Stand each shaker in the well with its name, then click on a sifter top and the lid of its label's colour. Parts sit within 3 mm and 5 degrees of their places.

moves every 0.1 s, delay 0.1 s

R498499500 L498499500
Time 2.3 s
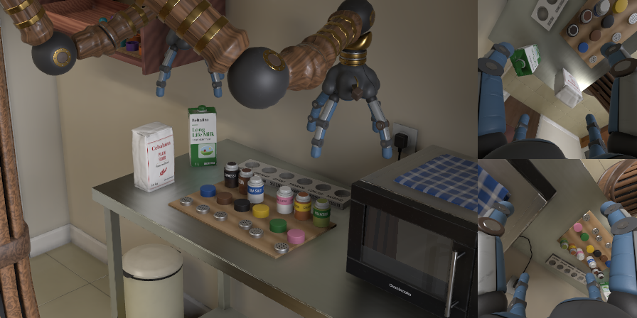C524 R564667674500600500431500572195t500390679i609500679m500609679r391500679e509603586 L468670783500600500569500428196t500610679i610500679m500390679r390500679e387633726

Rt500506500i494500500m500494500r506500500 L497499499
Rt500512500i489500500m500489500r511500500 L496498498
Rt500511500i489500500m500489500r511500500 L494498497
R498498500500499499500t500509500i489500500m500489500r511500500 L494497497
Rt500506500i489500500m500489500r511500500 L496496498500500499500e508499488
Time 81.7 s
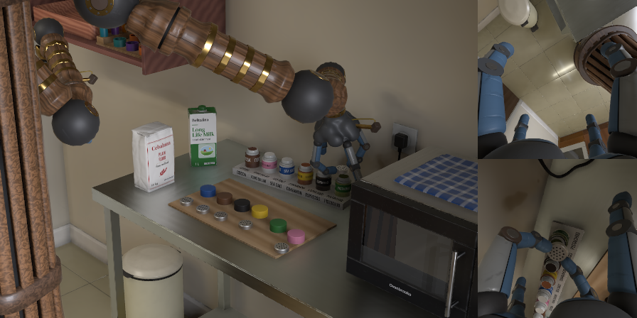C524 R573721748517598513408521468031t500474662i627500672m500524662r379500674e536630638 L373704777500600500586500449196t500610679i610500679m500390679r390500679e406662683

R500502499
hold
hold
R498502499
R498506499
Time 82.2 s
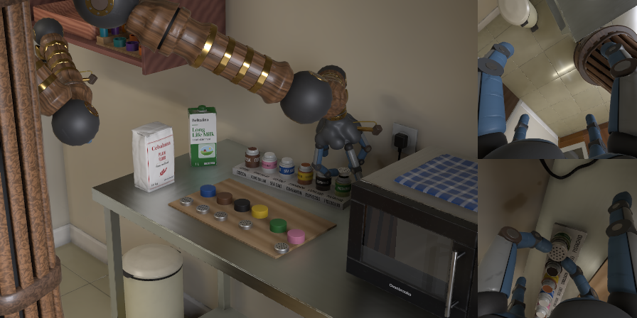C524 R573723748518597514408522468031t500474662i627500672m500524662r379500675e535630639 L373703777500600500586500449196t500610679i610500679m500390679r390500679e406661683

R499507499
R499506500
R498505500
R498503499
R499501499
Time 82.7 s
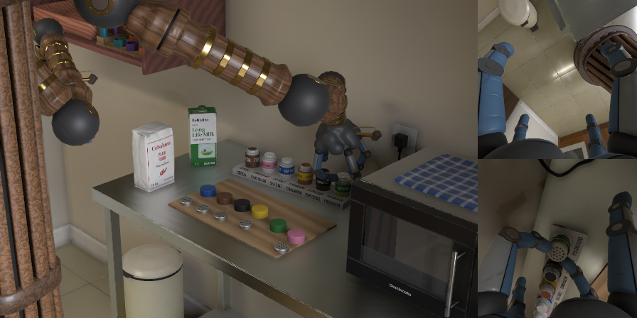C524 R573727748518597514408522468031t500474662i627500672m500524662r379500675e534632640 L373703777500600500586500449196t500610679i610500679m500390679r390500679e406662683

hold
hold
R499501500t500505497i506500496m500495498r499500500
R498502500t500508495m500491496r498500499
R498503500t500509494i504500497m500487494r501500501
R498505500500499500500t500509494i501500499r503500502
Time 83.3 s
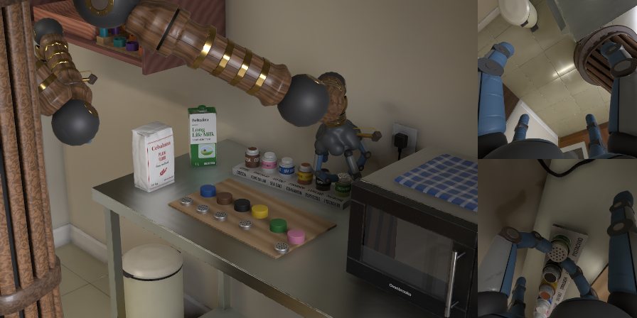C524 R574727748518597514408522468030t500474662i629500671m500524662r378500674e534633640 L373703777500600500586500449196t500610679i610500679m500390679r390500679e406661683

R498506500r505500502
R498508500i502500499m501489495
R498509500r503500501
Rt500509496m500488494
R498508499
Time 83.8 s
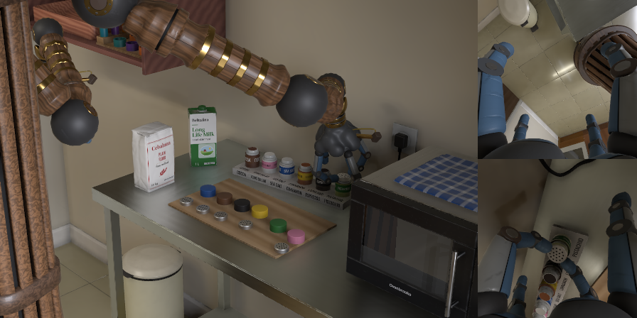C524 R574728748519597515408523468029t500474661i626500673m500522660r383500676e534633641 L373703777500600500586500449196t500610679i610500679m500390679r390500679e406661683

hold
hold
R498511499
R498513499
R498513499
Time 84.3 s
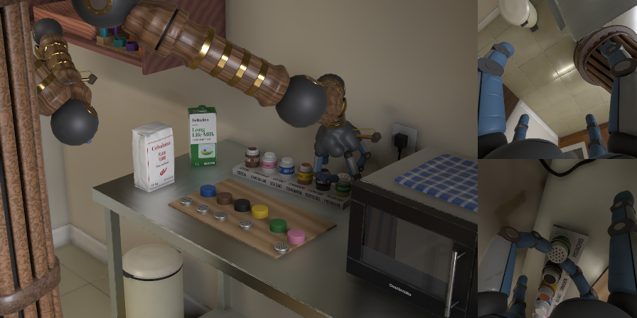C524 R574728748519597515408523468029t500473661i628500672m500522659r384500677e533633640 L373703777500600500586500449196t500610679i610500679m500390679r390500679e406661683

hold
R498508499
R498504499e501498504
R498500499
R498498499
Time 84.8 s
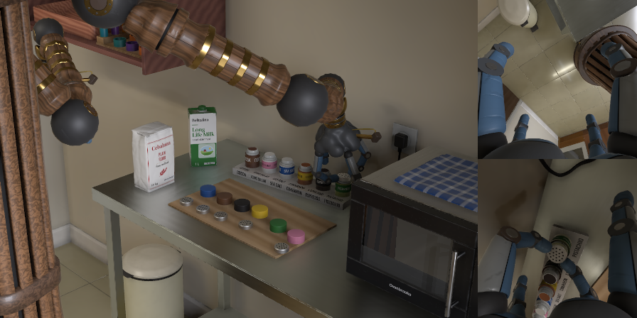C524 R574728748519597515408523468029t500474661i628500672m500522660r384500677e534633640 L373704777500600500586500449196t500610679i610500679m500390679r390500679e406661683

R498499499
hold
hold
hold
R498499500t500507495i501500500m500492495r501500500
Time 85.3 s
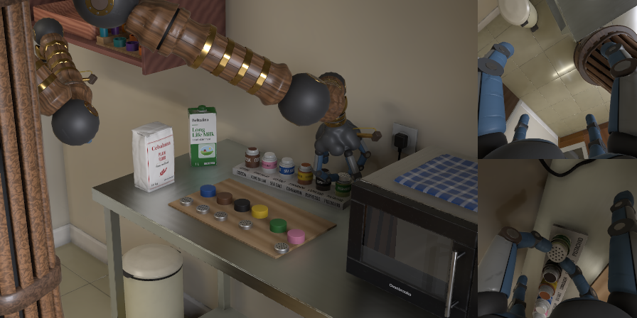C524 R574727748518597514408522468028t500473663i628500672m500521660r384500677e534632640 L373703777500600500586500449196t500610679i610500679m500390679r390500679e406661683

Rt500503498m500497498r501500500
Rt500499500m500501500r499500500
R498499499i501500500r499500500
Rt500498500i498500501m500502500
Rt500497500i499500501m500503500
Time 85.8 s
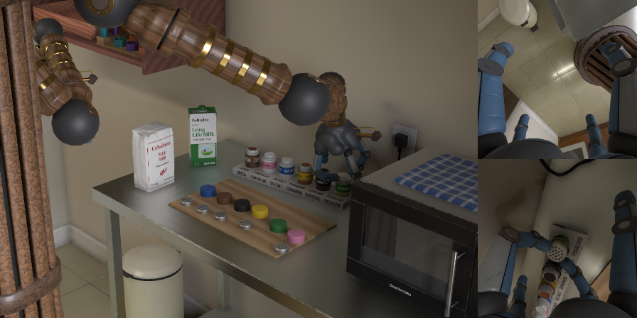C524 R573727748518597514408522468030t500472663i629500671m500522660r383500677e534632640 L373703777500600500586500449196t500610679i610500679m500390679r390500679e406661683

Rt500494500i502500498m500508501r495500497
Ri507500495m500508502r484500491
Rt500497500i512500492m500507502r483500490
Ri512500492r484500490
R499498500i518500486m500503501r487500491
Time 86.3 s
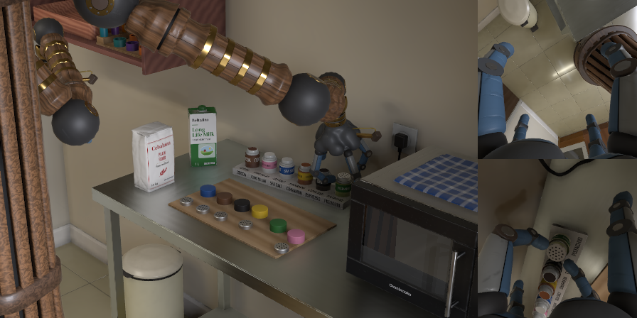C524 R573727748518597514408522468044t500466663i628500672m500530662r371500670e534632640 L373703777500600500586500449196t500610679i610500679m500390679r390500679e406661683

R499498500500501500500i512500491r489500492
Rr491500493
Ri504500496
Rr497500497
Ri503500497
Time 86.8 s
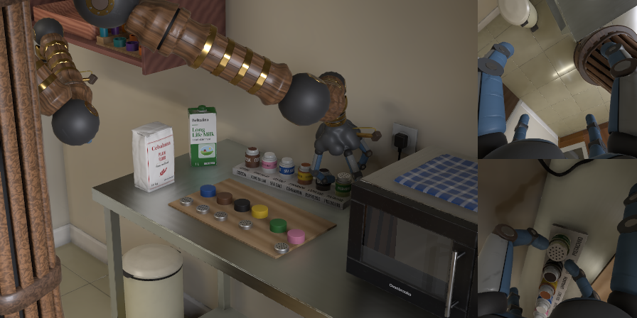C524 R573727748518597514408522468047t500467663i643500660m500533663r355500659e534632640 L373703777500600500586500449196t500610679i610500679m500390679r390500679e406661683

R498497499
R496492494i503500497
R491488487
R483490475500502501500
R476494463500505502500i503500497
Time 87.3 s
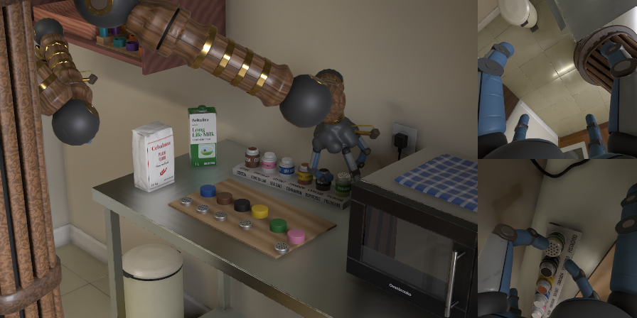C524 R571724744518597514408522469047t500466663i641500662m500533663r354500657e535631636 L373704777500600500586500449196t500610679i610500679m500390679r390500679e406661683

R472499457499510503500i503500497
R470503456498514505500e489511466
R471505457498516506500i503500497e488511469
R472507458498517506500i507500494
R472507459497517506500i507500494
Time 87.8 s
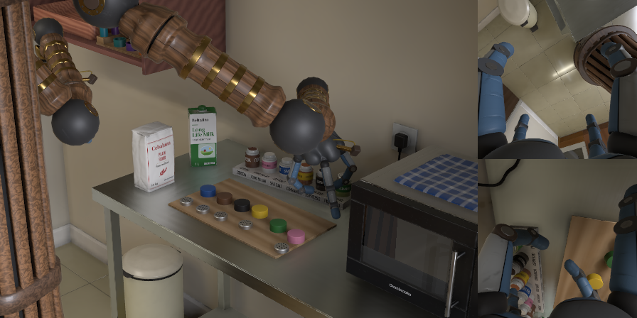C524 R556725720514599509401515491047t500467663i639500664m500533663r354500657e529637614 L373703777500600500586500449196t500610679i610500679m500390679r390500679e406661683

R473506460497517506500
R473506459498517506500
R473506458498517506500
R472507457497517506500
R471508456497515506500
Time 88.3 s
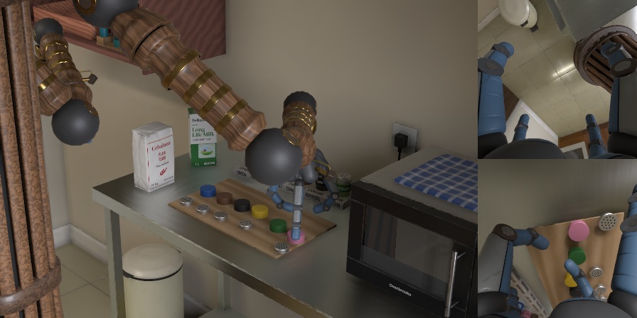C524 R543728700507600504402506520047t500467663i646500658m500533663r354500657e517645596 L373703777500600500586500449196t500610679i610500679m500390679r390500679e406661683

R471509458498511505500e482497467
R474509461498508503500e499477468
R481509470e510471478
R488508481e512476488
R494505491e508487496
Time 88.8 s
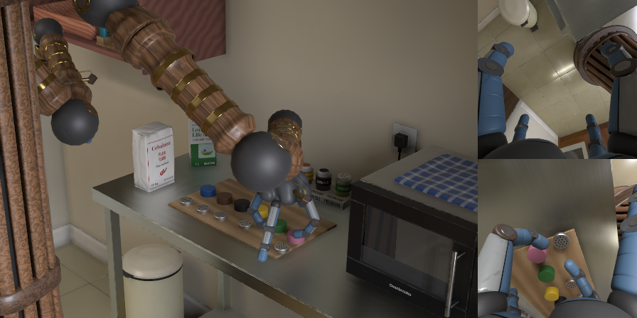C524 R529733678501600500408501538047t500467663i646500658m500533663r354500657e511640578 L373703777500600500586500449196t500610679i610500679m500390679r390500679e406661683

R498501497500500501500e503495500
hold
hold
R498507499e508495505
R498515499e514490508
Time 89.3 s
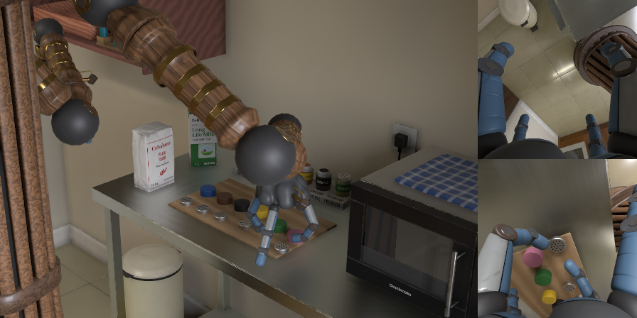C524 R528734676500600500408500538047t500467663i646500658m500533663r354500657e513636577 L373704777500600500586500449196t500610679i610500679m500390679r390500679e406661683

R499515500e509495507
R500511500500500500500e502502505
R498507500
R498503499
R499501499
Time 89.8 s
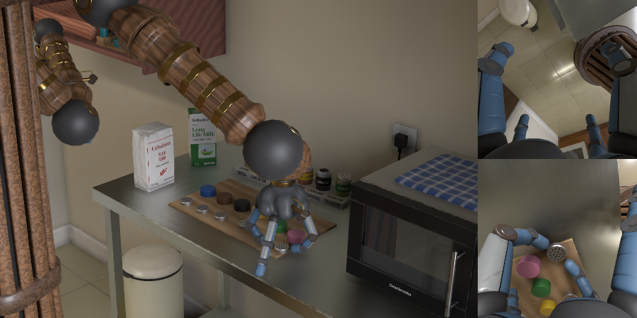C524 R528742676500600500408500538047t500467663i646500658m500533663r354500657e516635579 L373703777500600500586500449196t500610679i610500679m500390679r390500679e406661683

hold
hold
hold
Rt500505500m500495500
Rt500511500m500489500
Rm500488500
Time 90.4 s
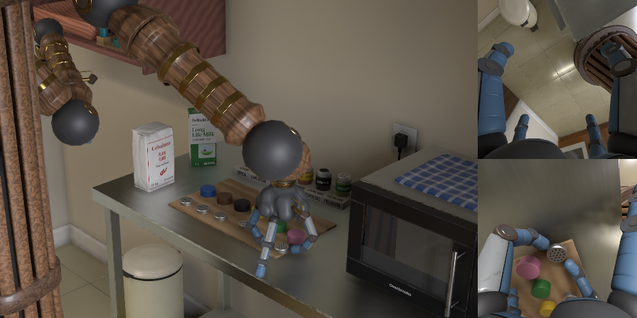C524 R528742676500600500408500538043t500469663i646500658m500531663r354500657e516635580 L373703777500600500586500449196t500610679i610500679m500390679r390500679e406661683

Rm500495500
R500500499t500502498m500498498r500500501
Rt500504496i497500503m500495495r504500503
Ri492500506r508500506
Rt500504497i491500508m500493496r508500506
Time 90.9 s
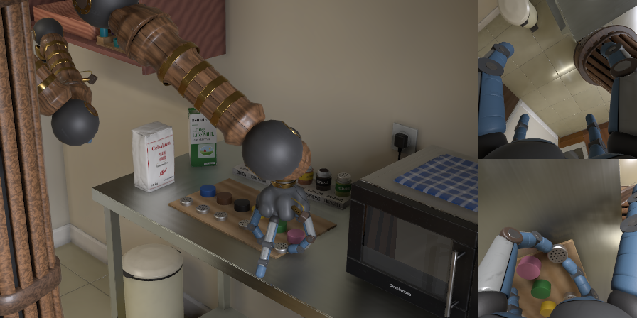C524 R528742676500600500408500538033t500475663i645500659m500527663r356500659e516635579 L373703777500600500586500449196t500610679i610500679m500390679r390500679e406661683

Ri492500506m500494498r508500506
Ri492500506r507500505
R498498500i492500506m500494497r507500505
R498495500i492500505r508500505
R499491500
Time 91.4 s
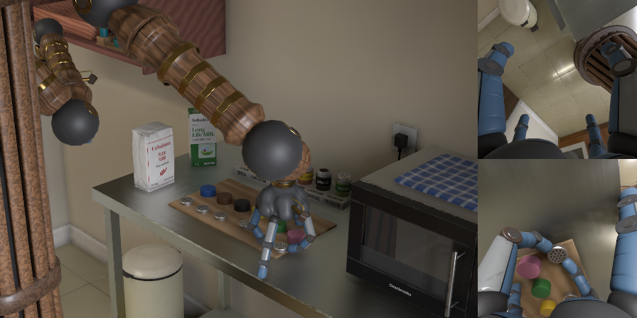C524 R528742676500600500408500538032t500475663i632500669m500527663r365500666e516635579 L373703777500600500586500449196t500610679i610500679m500390679r390500679e406661683

R500486502t500504498i498500501r506500504
R502481506i496500502r505500503
R506476518500499500500
R511474530500498500500i496500502r505500503
R515477539500494500500i496500502r504500503
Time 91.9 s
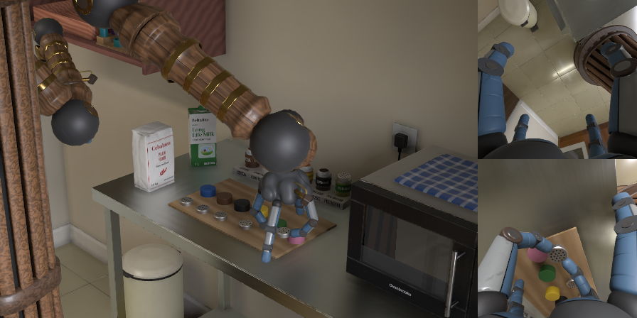C524 R530732682500600500407500537032t500475663i625500673m500527663r374500671e519632581 L373703777500600500586500449196t500610679i610500679m500390679r390500679e406661683

R517481543500491500500
R518484545500488500500i497500501r503500502
R518486546500486500500
R517487546500486500500
R517488545501485499500
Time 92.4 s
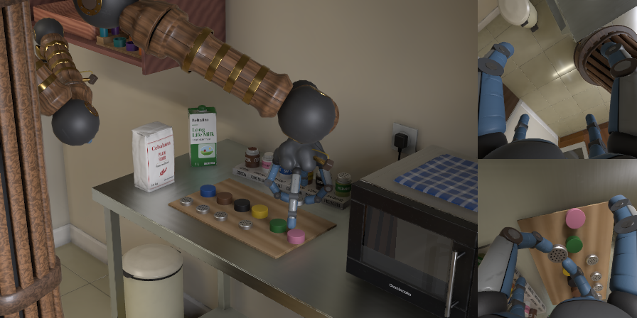C524 R540723707499600499401499517032t500475663i621500674m500527663r378500674e532627604 L373703777500600500586500449196t500610679i610500679m500390679r390500679e406661683

R518488545501484499500
R518488546501485499500
R518488546501486499500
R518488546501486499500
R518490546501487499500
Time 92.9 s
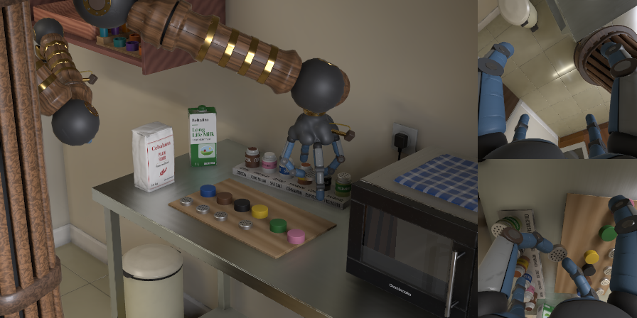C524 R551717733499600499401499488031t500476663i621500674m499526663r379500674e540621630 L373703777500600500586500449196t500610679i610500679m500390679r390500679e406661683

R517494545501490499500e500491551
R516501543501494499500e496494550
R515507538501496499500
R509512523
R504514509
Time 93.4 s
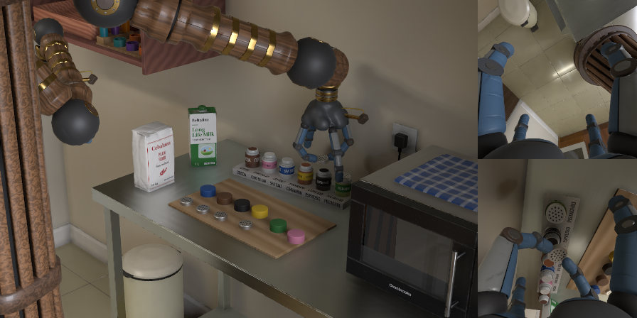C524 R560718757499600499404499473031t500476663i621500674m499526663r379500674e538617657 L373704777500600500586500449196t500610679i610500679m500390679r390500679e406661683

R501508501
R499502498t500502499m501493496
hold
R498499500
hold
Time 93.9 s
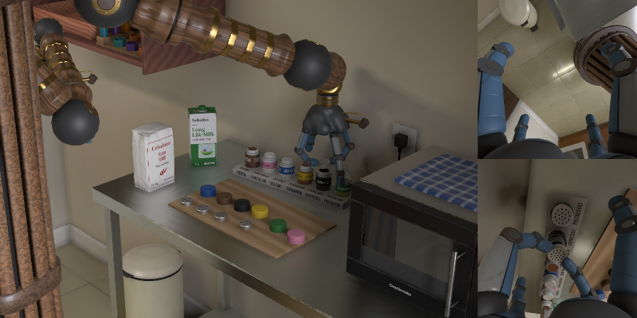C524 R561721758500600500404500473031t500475663i621500674m500526663r379500674e537620661 L373703777500600500586500449196t500610679i610500679m500390679r390500679e406661682

hold
R501504499497500506500
R502508499494500511500
R500509501496500508500
R499507501
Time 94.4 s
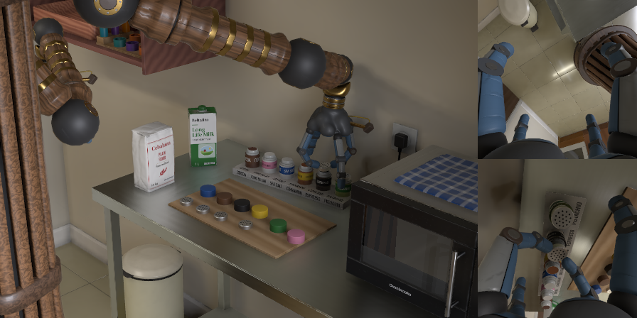C524 R561724758489599495404488474031t500475663i621500674m500525663r379500674e534621667 L373703777500600500586500449196t500610679i610500679m500390679r390500679e406661683

R498505499
R499503498
hold
hold
R498500500
